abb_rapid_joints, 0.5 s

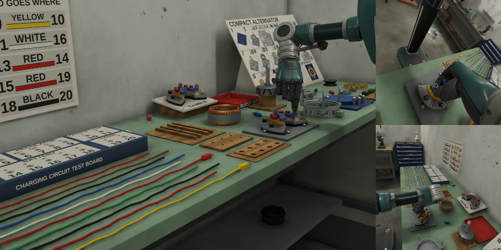R joints 53 58 -59 73 106 -99 -113, 466 -338 59, -1 0 -100, -56 83 0, 2, tips 15 34 124, 16 57 125, 7 45 62, -11 43 56, -22 42 51. Torso joints 765. Base. Camera -179 815 368, 66 -71 -27, -74 -67 -4
MoveAbsJ [52.9,58.5,-58.5,72.5,106.2,-99.1,-113.4], vmax, fine, tool0;
g_MoveTo 2.1;
Set_thumb [15.4,33.9,124.2];
Set_index [16.0,57.1,124.9];
Set_middle [6.9,44.9,62.2];
Set_ring [-10.5,42.6,55.9];
Set_little [-22.0,41.5,51.2];
Set_torso [764.9];
Set_base [0.0,0.0,0.0];

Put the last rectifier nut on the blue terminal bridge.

MoveAbsJ [52.8,58.8,-58.5,73.0,106.3,-99.3,-113.6], vmax, fine, tool0;
g_MoveTo 0.0;
Set_thumb [16.4,45.6,120.2];
Set_index [17.8,47.0,122.2];
Set_middle [6.9,44.9,62.1];
Set_ring [-10.7,42.9,55.5];
Set_little [-21.3,40.7,52.2];
Set_base [0.1,0.0,0.0];
